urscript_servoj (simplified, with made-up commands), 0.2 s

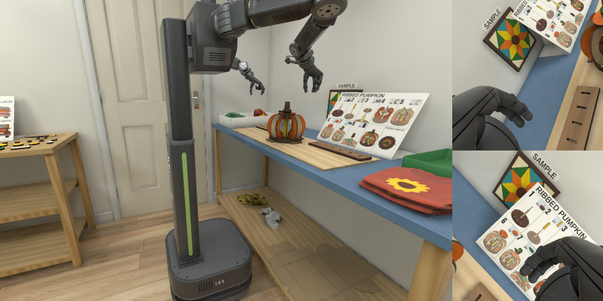R joints 98 55 -113 127 46 -62 79, 483 -168 1082, 0 1 -100, 99 12 0, 41, tips 13 13 104, 20 66 105, 6 66 105, -8 34 55, -18 33 50. L joints 106 81 -123 108 95 -36 -12, 482 347 1061, 0 0 -100, -83 56 0, 58, tips 13 -4 105, 20 -74 105, 5 -75 105, -9 -34 55, -18 -33 50. Torso joints 861. Base. Camera -242 -980 1088, 34 90 -28, 94 -35 -1
right: servoj([1.7163, 0.9684, -1.9647, 2.2088, 0.8085, -1.0830, 1.3777])
right: rq_move(127)
right: set_thumb([0.013, 0.013, 0.104])
right: set_index([0.020, 0.066, 0.105])
right: set_middle([0.006, 0.066, 0.105])
right: set_ring([-0.008, 0.034, 0.055])
right: set_little([-0.018, 0.033, 0.050])
left: servoj([1.8469, 1.4118, -2.1450, 1.8767, 1.6545, -0.6299, -0.2105])
left: rq_move(72)
left: set_thumb([0.013, -0.004, 0.105])
left: set_index([0.020, -0.074, 0.105])
left: set_middle([0.005, -0.075, 0.105])
left: set_ring([-0.009, -0.034, 0.055])
left: set_little([-0.018, -0.033, 0.050])
set_torso([0.861])
set_base([0.000, 0.000, 0.0000])

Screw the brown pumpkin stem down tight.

right: servoj([1.7213, 1.0437, -1.9720, 2.2075, 0.8204, -1.0514, 1.3128])
right: rq_move(126)
right: set_index([0.021, 0.066, 0.105])
left: servoj([1.8462, 1.4094, -2.1452, 1.8739, 1.6554, -0.6294, -0.2113])
left: set_thumb([0.013, -0.003, 0.105])
left: set_little([-0.018, -0.032, 0.049])
set_base([0.000, 0.000, 0.0002])
